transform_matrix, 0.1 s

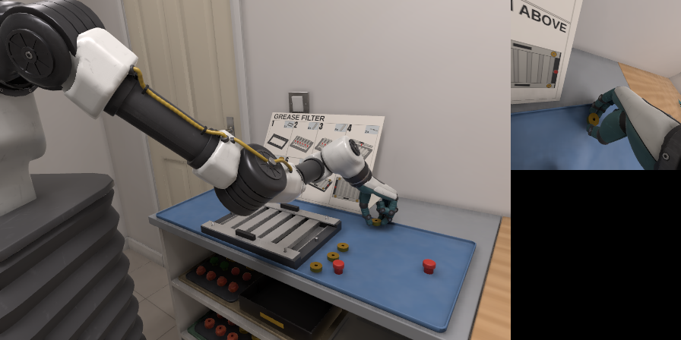R 415 -672 877, 0 1 -100, 33 -94 -1, 18, tips 15 30 124, 24 63 126, 6 63 125, -10 40 61, -21 39 55. Base. Camera -397 -511 1284, 94 17 -30, 16 -98 -7
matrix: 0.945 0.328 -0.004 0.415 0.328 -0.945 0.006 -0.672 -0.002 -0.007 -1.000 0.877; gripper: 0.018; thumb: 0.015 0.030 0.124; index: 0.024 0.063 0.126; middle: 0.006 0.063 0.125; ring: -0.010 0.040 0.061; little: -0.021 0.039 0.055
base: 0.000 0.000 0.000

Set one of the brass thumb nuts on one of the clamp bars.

matrix: 0.942 0.336 -0.004 0.415 0.336 -0.942 0.006 -0.670 -0.002 -0.007 -1.000 0.901; gripper: 0.003; thumb: 0.017 0.047 0.119; index: 0.022 0.055 0.123; middle: 0.006 0.055 0.122; ring: -0.010 0.040 0.059; little: -0.020 0.040 0.054
